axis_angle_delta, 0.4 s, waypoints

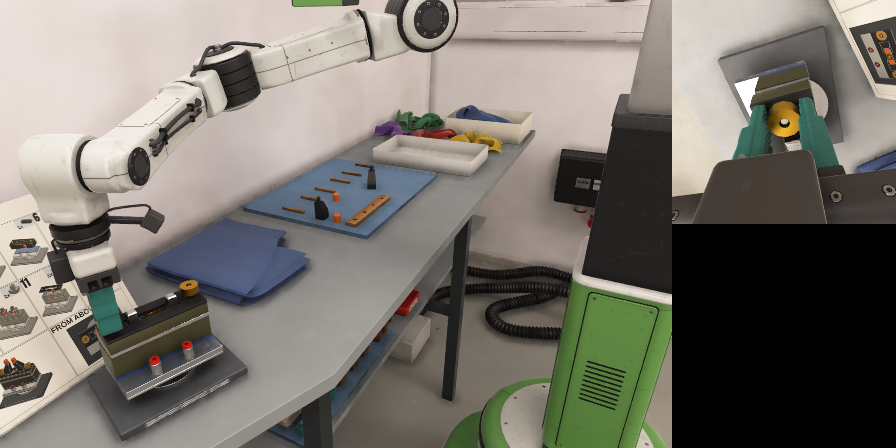R 540 609 994, -1 0 -100, 91 -42 -1, 27. Base. Camera -35 934 1397, 47 -78 -42, -86 -50 -3

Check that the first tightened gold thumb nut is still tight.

position: 0.1 0.0 0.0; rotation: 0.22 -0.56 -0.80 0.3; gripper: 3.8
base: 0.0 0.0 0.0
